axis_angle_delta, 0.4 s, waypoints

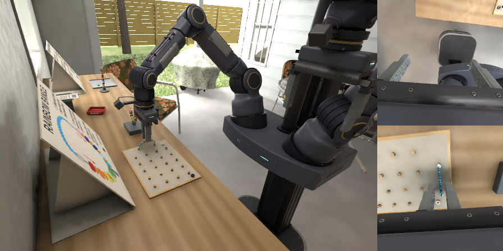R 528 -209 56, 0 0 -100, 1 -100 0, 19. L 341 244 306, 0 0 -100, 0 -100 0, 110. Base. Camera 765 430 466, -49 -74 -47, -85 53 5

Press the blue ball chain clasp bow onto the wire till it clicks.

right position: 0.1 -0.1 -1.2; rotation: 0.00 0.12 0.99 0.5
left position: 0.0 0.0 0.0; rotation: 0.72 -0.69 0.00 0.1
base: 0.0 0.0 0.0
